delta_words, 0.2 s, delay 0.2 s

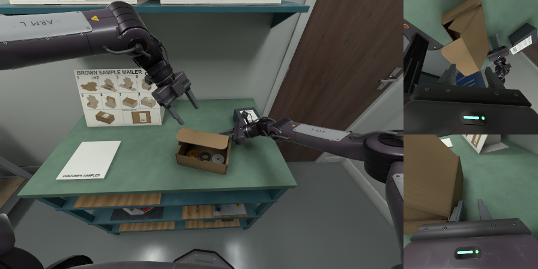R 98 530 493, -84 50 19, 22 0 98, 33. L -45 309 396, 47 87 -11, 62 -24 75, 70. Base. Head 6 46. Camera 577, 0 72 69, 100 0 0

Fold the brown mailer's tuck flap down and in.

R right 1 L right 60 down 5 near 6 tipnear 2 ccw 23 tipleft 24 B500500500
